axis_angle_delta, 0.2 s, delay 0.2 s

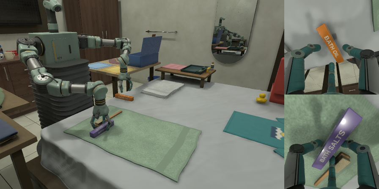R 583 -145 25, 0 0 -100, -100 -3 0, 54, tips 0 -38 146, 29 18 146, -28 18 146. L 402 300 87, 0 0 -100, 12 -99 0, 66, tips 0 41 147, 35 -20 146, -35 -20 146. Base. Camera 1279 -788 597, -50 78 -37, 84 54 0

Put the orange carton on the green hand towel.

right position: 0.0 0.0 0.0; rotation: 0.97 0.24 0.10 0.1; gripper: 5.6; thumb: 0.0 0.1 0.0; index: 0.2 0.0 0.0; middle: -0.4 0.0 0.1
left position: -0.4 0.8 -0.2; rotation: -0.03 0.02 -1.00 2.5; gripper: 6.6; thumb: 0.0 0.0 0.0; index: 0.1 0.0 0.0; middle: 0.0 0.0 0.0
base: 0.0 0.0 0.0
